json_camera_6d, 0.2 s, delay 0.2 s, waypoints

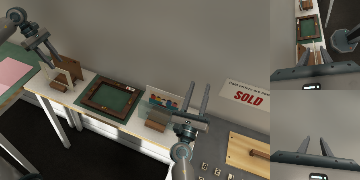R 247 -13 777, 35 -89 28, 86 18 -48, 46. L -394 -134 1023, 45 72 52, -42 69 -59, 46. Base. Camera 897, 2 -65 -76
{"right": {"position": [0.247, -0.013, 0.777], "rotation": [-0.379, -0.412, -0.829, 0.857, 0.181, -0.482], "gripper": 0.046}, "left": {"position": [-0.394, -0.134, 1.023], "rotation": [0.786, -0.050, -0.616, -0.420, 0.688, -0.592], "gripper": 0.046}, "base": [0.000, 0.000, 0.000]}

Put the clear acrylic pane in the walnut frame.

{"right": {"position": [0.198, -0.033, 0.817], "rotation": [-0.444, -0.417, -0.793, 0.896, -0.235, -0.378], "gripper": 0.046}, "left": {"position": [-0.395, -0.135, 1.025], "rotation": [0.791, -0.043, -0.610, -0.422, 0.684, -0.596], "gripper": 0.046}, "base": [0.000, 0.001, 0.000]}
